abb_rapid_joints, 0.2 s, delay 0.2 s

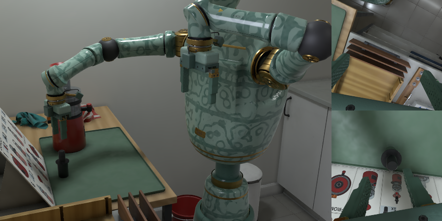R joints 89 37 -98 66 120 -95 48, 567 -294 175, 0 0 -100, -17 99 0, 50. L joints 137 53 -106 119 161 -117 103, 344 230 433, 0 0 -100, 0 100 0, 110. Torso joints 441. Base. Camera 1004 1070 775, -52 -78 -35, -84 55 1
T_ROB_R: MoveAbsJ [88.8,37.0,-97.8,65.8,119.8,-94.7,47.8], vmax, fine, tool0;
T_ROB_R: g_MoveTo 50.2;
T_ROB_L: MoveAbsJ [137.2,53.2,-106.2,119.4,161.1,-116.9,103.1], vmax, fine, tool0;
T_ROB_L: g_MoveTo 110.0;
Set_torso [440.5];
Set_base [0.0,0.0,0.0];

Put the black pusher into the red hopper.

T_ROB_R: MoveAbsJ [86.2,35.5,-97.6,64.0,117.1,-91.7,47.1], vmax, fine, tool0;
